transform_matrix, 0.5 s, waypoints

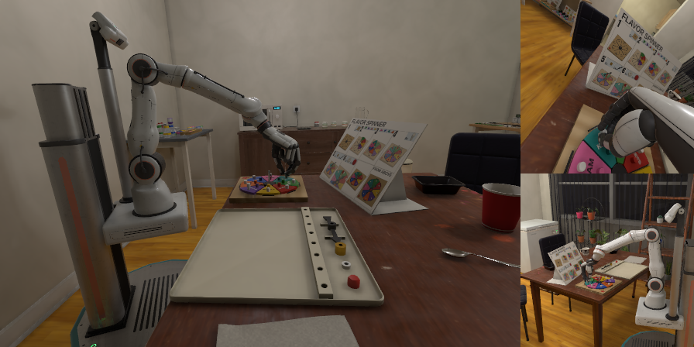R 609 -88 62, 0 0 -100, 85 -52 0, 3, tips 21 53 176, 34 76 178, 9 78 178, -15 61 80, -31 59 72. Base. Camera 214 -1045 336, 27 93 -26, 96 -29 -4
matrix: 0.524 0.852 -0.002 0.609 0.852 -0.524 -0.001 -0.088 -0.002 -0.001 -1.000 0.062; gripper: 0.003; thumb: 0.021 0.053 0.176; index: 0.034 0.076 0.178; middle: 0.009 0.078 0.178; ring: -0.015 0.061 0.080; little: -0.031 0.059 0.072
base: 0.000 0.000 0.000

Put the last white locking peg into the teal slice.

matrix: 0.524 0.851 -0.001 0.608 0.851 -0.524 -0.001 -0.090 -0.002 -0.001 -1.000 0.056; gripper: 0.000; thumb: 0.023 0.062 0.174; index: 0.032 0.070 0.176; middle: 0.009 0.074 0.176; little: -0.030 0.059 0.072
